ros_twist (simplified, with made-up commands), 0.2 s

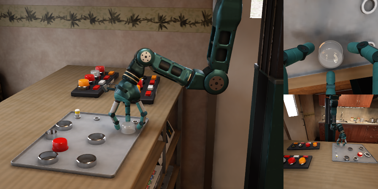R 422 40 876, 0 0 -100, -85 -53 0, 69, tips 0 -42 153, 37 21 153, -38 22 152. Base. Camera 390 1317 1405, -1 -95 -31, -100 2 -1

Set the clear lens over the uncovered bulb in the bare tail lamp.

twist: {linear: {x: -0.001, y: 0.000, z: -0.026}, angular: {x: 0.00, y: 0.00, z: 0.00}}
gripper: {position: 0.060}
thumb: {thumb_x: 0.000, thumb_y: 0.015, thumb_z: 0.000}
index: {index_x: -0.016, index_y: -0.006, index_z: 0.000}
middle: {middle_x: 0.010, middle_y: -0.011, middle_z: 0.000}
cmd_vel: {linear: {x: 0.000, y: 0.000}, angular: {z: 0.00}}
